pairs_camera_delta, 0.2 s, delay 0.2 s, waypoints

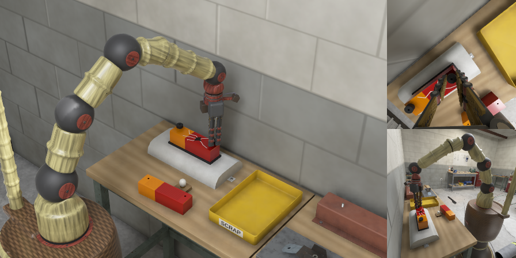R 72 34 2254, 1 82 58, 25 56 -79, 24. Camera 1460, 0 -82 -57

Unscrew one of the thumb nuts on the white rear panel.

position x=-1 y=+1 z=-1 rotation rx=-0.1 ry=+0.2 rz=+0.3 grip=+10
